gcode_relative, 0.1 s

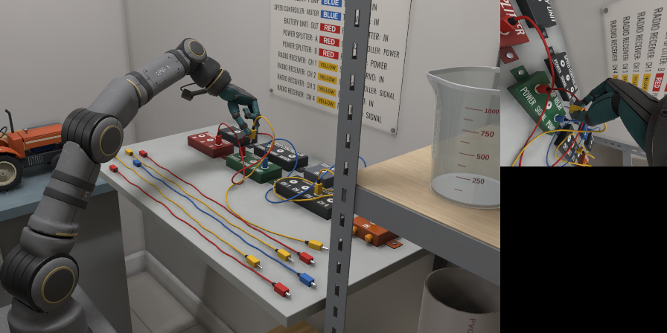R 583 73 105, -1 -53 -85, 100 -2 0, 1, tips 14 30 104, 13 49 105, 6 37 53. Base. Camera -134 -864 511, 56 73 -39, 80 -61 0

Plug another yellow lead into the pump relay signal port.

G91 G1 X0.0 Y0.4 Z-10.0 A-3.1 B-0.2 C0.2 S0.0
M100 (thumb) -0.1 -4.7 1.9
M100 (index) -1.0 4.9 2.0
M100 (middle) 0.1 1.0 -0.9
